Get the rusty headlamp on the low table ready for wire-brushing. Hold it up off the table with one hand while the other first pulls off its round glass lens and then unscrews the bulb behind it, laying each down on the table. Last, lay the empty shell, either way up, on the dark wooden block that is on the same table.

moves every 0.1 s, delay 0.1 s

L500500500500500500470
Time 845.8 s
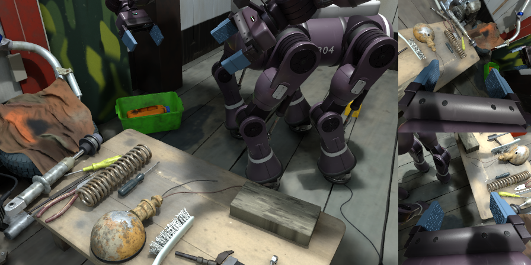C534 R465597515553561442430494429094e486546612 L515573437419559506482466592094e617492414

L496505497499498499500
L490514492499496497500
L482525486498493495500
L476535481497490492500
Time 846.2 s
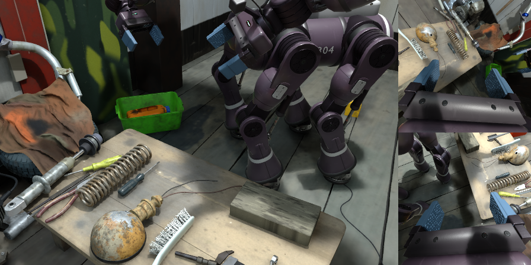C534 R465597515553561442430494429094e486546612 L512577435421561502477467592091e614495411

L472540478497487491500
L470542477497487490500
L471541477497487490500
L471541477496488490500
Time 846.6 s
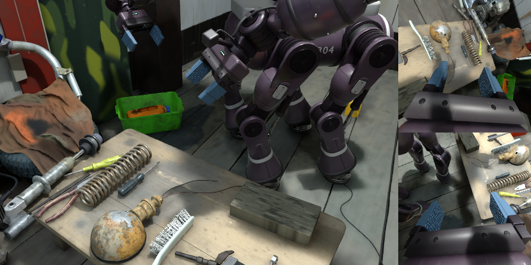C534 R465597515553562442430494429094e486546612 L500594426430570486458475587064e598508402

L472541478497488491500
L472541478497488492500
L472541478497489492500
L472541478497489491500e460532510
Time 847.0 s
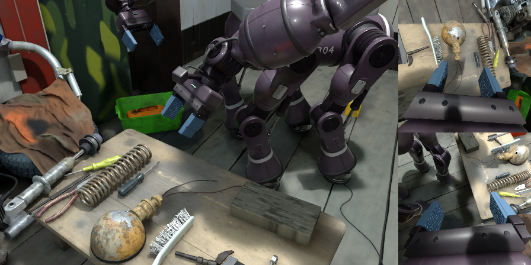C534 R465597515553562442430494429094e486546612 L488611417442576471441485580064e581522401

L471540478498489492500
L472540479498489492500
L475535481498491493500
L481527486498493494500
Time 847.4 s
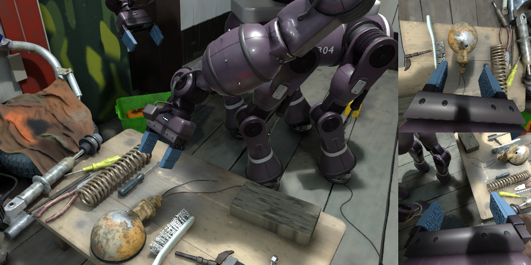C534 R465597515553562442430494429094e486546612 L476628408456581461429496570064e564535406

L489516492498496497500
L496506497499498499500
hold
hold
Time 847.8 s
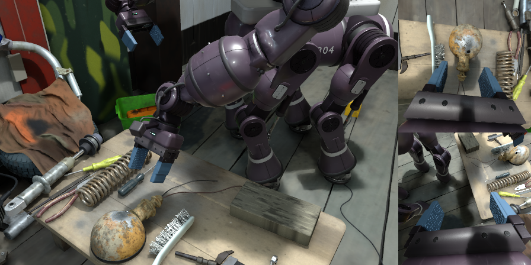C534 R465597515553562442430494429094e486546612 L472634405462582457425500566064e554540410

L500500500
R502504500e505506498 L502505500500500499500e497501497
R504512501500500499500e512517495 L505513501e494503491
R504519501e516526494 L505518501500500499500e491507486
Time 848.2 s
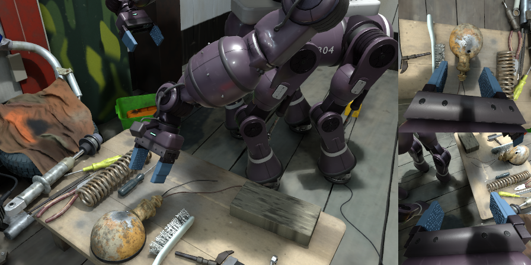C534 R466599515554561442430494429094e488549611 L473636406462582457425501566064e553540408

R500517500e514526493 L500516500e490508486
R496507499500500501500e510518493 L493506499500500501500e489504488
R495499499e506508494 L493499499e492500492
R497498499500500501500 Le496498497
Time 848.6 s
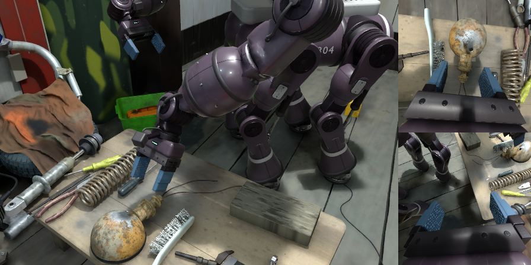C534 R465603515554561442430494429094e492556609 L472640405462582457425500566064e550543404

hold
L500501500
L500501500
hold
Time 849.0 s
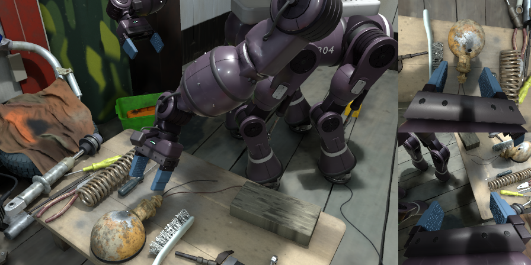C534 R465603515553562442430494429094e493557608 L471640405462582457425500566064e549542404

hold
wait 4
L499509499502500499500
L498518498503500498500
L495529498504499497500
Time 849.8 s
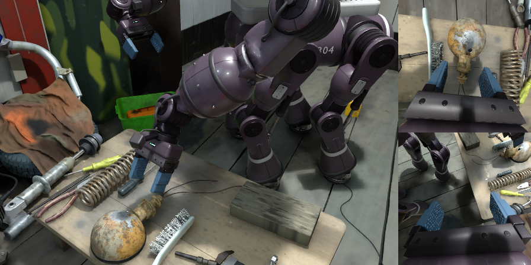C534 R465603515553562442430494429094e493557608 L471642405463583458425500566064e548543404

L494536498505499496500
L494539497506499496500
L495536496506499496500
L496528497
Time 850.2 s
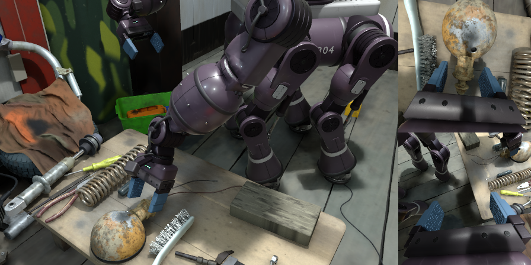C534 R465603515553562442430494429094e493557608 L469659404469588465424499565064e536549412

L496520497
L498514497
L498510498
L500505499500500499500
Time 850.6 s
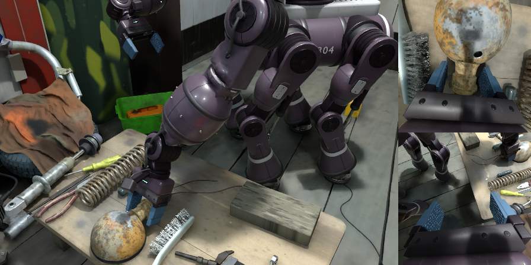C534 R465603515553562442430494429094e493557608 L467665402469589465424499565064e530551416

L500502500
hold
hold
L499503499
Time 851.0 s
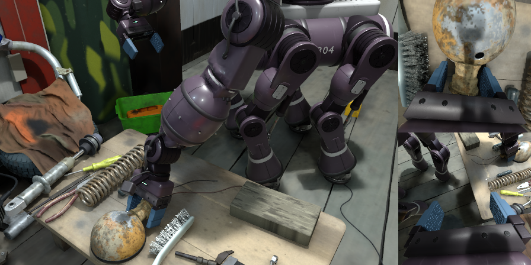C534 R465603515553562442430494429094e493557608 L467666402470589466424500565064e529552417

L497505498500500500460
L498504499501500500460
L500502499500500500460
L500500500500500500500
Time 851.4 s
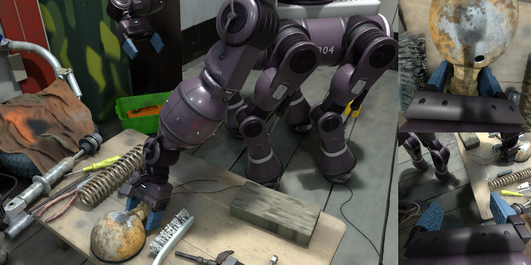C534 R465603515553562442430494429094e493557608 L467668402470589466424500565057e527553419

L499500500500500500460
L499500500500500500490
L499500500500500500490
L499500500500500500490
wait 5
L499497500
L499494500
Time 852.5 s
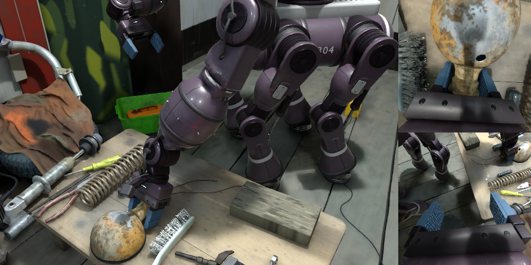C534 R465603515553562442430494429094e493557608 L467668402470589466424500565050e527553419

L499489499
L500485498
L500481500
L500481500
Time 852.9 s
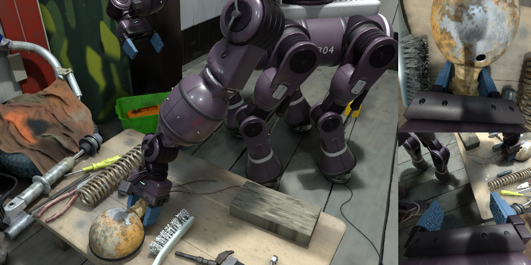C534 R465603515553562442430494429094e493557608 L466664402471590467424500565050e529551415

L499484500
L500488499
hold
L500496500
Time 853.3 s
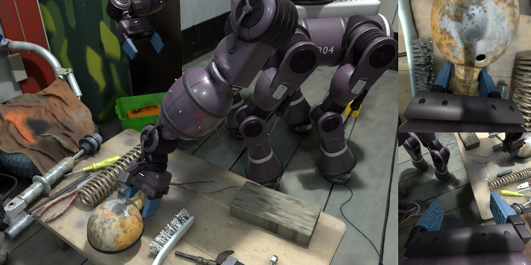C534 R465603515553562442430494429094e493557608 L466658402471590467424500565050e533548410

hold
hold
hold
R500500500488486513500 L501496500499501502500
R500500500475472526500 L501492501500501502500
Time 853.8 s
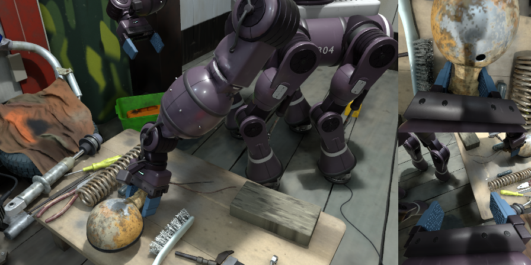C534 R465603515553562442430494429094e493557608 L466658402471590467424500565050e533547409

R500500501469465533500 L501488501501500502500
R501500500469465533500 L500486502502500503500
R500500500469465533500 L502484502502501503500
R500500500469465533500 L502481503503502503500
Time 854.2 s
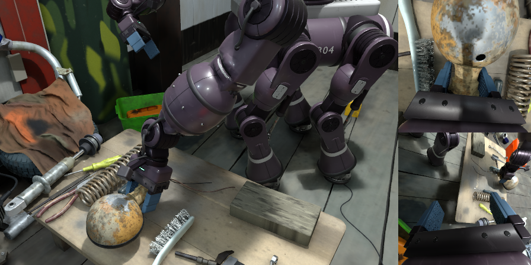C534 R465603515553562442478443420094e490555610 L467654402469590469425497566050e536545406

R500500500469465533500 L501477504504502503500
R500499500472466531460 L502475506505501503500
R498498502482475521460 L500473508505501504500
R495496505493485512460 L499471510506502505500
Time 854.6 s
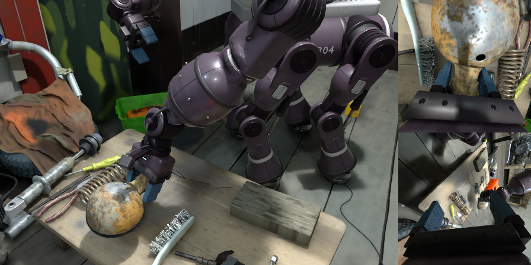C534 R465603515553562442544421457094e487554612 L468646404465591476426490567050e541540399

R493493507498488508500 L498470514507502505500
R489491508500486509460 L496469517508502505500e510485486
R488491509500484510460 L493470520508503505500e508487489
R488490508500483510469 L492471522508503505500e506489491
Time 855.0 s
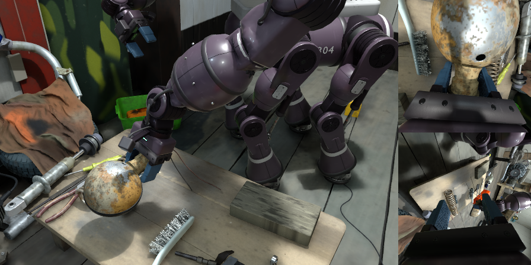C534 R462600518555566449564427474059e481551613 L468634410460591486429479567050e545532393

R488490509500483510500 L491472524508502506500
R488491509500484510500 L491472524508502506500
R488491509500484510500 L490472524507502505500
R488490509500484511500 L490472524507503505500
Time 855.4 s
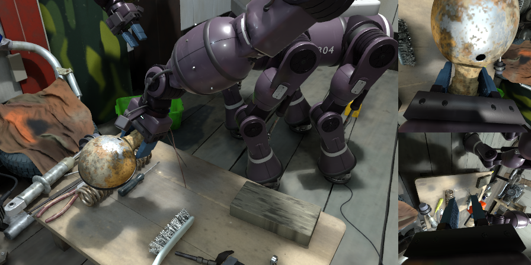C534 R457597521555575463578438491028e472547613 L464623420454589499433466566050e547528389

R488490509500484510500 L491473525508503505500
R488490509500484510500 L491473525508502505500
R487490508500484510500 L491472525508502505500
R488491508500484510500 L491472525508502505500
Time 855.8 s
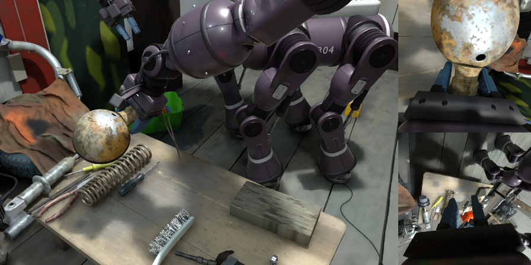C534 R452592526550583477587452513028e464541614 L460611431449585513438453562050e546524386

R487491508500484511500 L490472524508503506500
R488492507500484511500 L490473524508503506500
R487491506500484510500 L490473525508502506500e499500500
R487491506500484510500 L490475527509502505500e499504502
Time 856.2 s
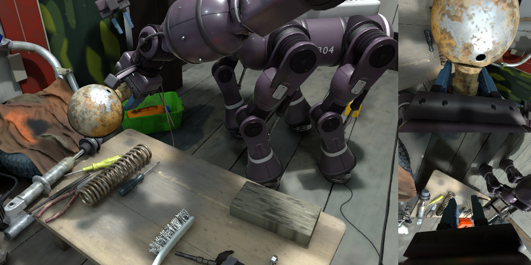C534 R447589528542590486588464530028e459537615 L457601440445580523443443559050e545523385

R488491505500484510500 L490477529509503506500e498506504
R488491503500484510500 L489479530510503507500e496507505
R488491503500484510500 L488481531510503507500e495510507
R488492502500483510500 L488485532511503507500e494513509
